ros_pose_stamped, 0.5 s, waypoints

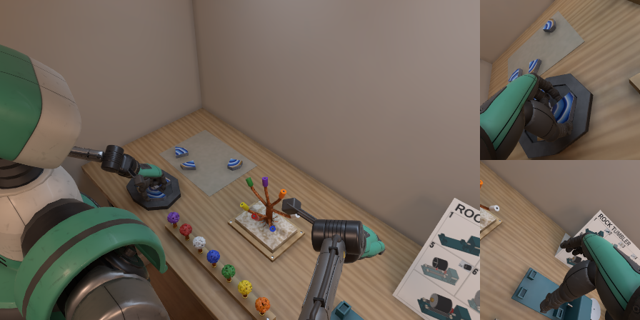R 417 -397 1042, 0 0 -100, 100 0 0, 96, tips 15 -12 123, 21 106 124, 4 106 125, -13 107 122, -28 104 102. L 367 247 810, -6 0 -100, -100 2 6, 25, tips 16 -18 124, 16 -72 125, 7 -45 62, -10 -43 55, -22 -42 50. Base. Camera -23 -545 1678, 53 53 -66, 70 -71 -1
right_pose: {position: {x: 0.4174, y: -0.3966, z: 1.0418}, orientation: {x: -0.707, y: -0.707, z: 0.000, w: 0.000}}
right_gripper: {position: 0.0960}
right_thumb: {thumb_x: 0.0150, thumb_y: -0.0120, thumb_z: 0.1231}
right_index: {index_x: 0.0211, index_y: 0.1056, index_z: 0.1242}
right_middle: {middle_x: 0.0040, middle_y: 0.1063, middle_z: 0.1253}
right_ring: {ring_x: -0.0125, ring_y: 0.1067, ring_z: 0.1216}
right_little: {little_x: -0.0281, little_y: 0.1043, little_z: 0.1022}
left_pose: {position: {x: 0.3666, y: 0.2466, z: 0.8103}, orientation: {x: 0.699, y: -0.714, z: -0.020, w: 0.021}}
left_gripper: {position: 0.0247}
left_thumb: {thumb_x: 0.0157, thumb_y: -0.0184, thumb_z: 0.1241}
left_index: {index_x: 0.0156, index_y: -0.0716, index_z: 0.1255}
left_middle: {middle_x: 0.0066, middle_y: -0.0447, middle_z: 0.0624}
left_ring: {ring_x: -0.0099, ring_y: -0.0434, ring_z: 0.0554}
left_little: {little_x: -0.0220, little_y: -0.0420, little_z: 0.0504}
base: {forward: 0.0000, left: 0.0000, turn_left: 0.000}

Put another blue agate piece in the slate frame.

right_pose: {position: {x: 0.4175, y: -0.3968, z: 1.0416}, orientation: {x: -0.707, y: -0.707, z: 0.000, w: 0.000}}
left_pose: {position: {x: 0.3679, y: 0.2468, z: 0.8243}, orientation: {x: 0.699, y: -0.714, z: -0.020, w: 0.021}}
left_gripper: {position: 0.0300}
left_thumb: {thumb_x: 0.0151, thumb_y: -0.0143, thumb_z: 0.1242}
left_index: {index_x: 0.0157, index_y: -0.0744, index_z: 0.1256}
left_middle: {middle_x: 0.0066, middle_y: -0.0448, middle_z: 0.0632}
left_ring: {ring_x: -0.0100, ring_y: -0.0437, ring_z: 0.0552}
left_little: {little_x: -0.0216, little_y: -0.0420, little_z: 0.0504}
base: {forward: 0.0000, left: 0.0001, turn_left: 0.000}
